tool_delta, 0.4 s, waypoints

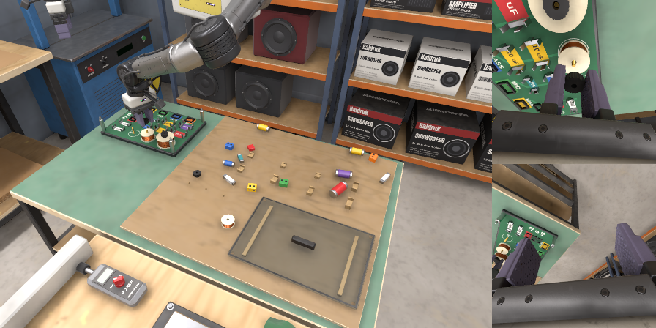R -657 446 1255, 0 100 0, -32 0 95, 94. L -346 648 975, 0 100 -1, -74 0 -67, 23. Base. Camera 744, 0 66 75, 100 0 0

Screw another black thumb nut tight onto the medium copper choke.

R499500500500500500500 L496500509500500498477 B500500500
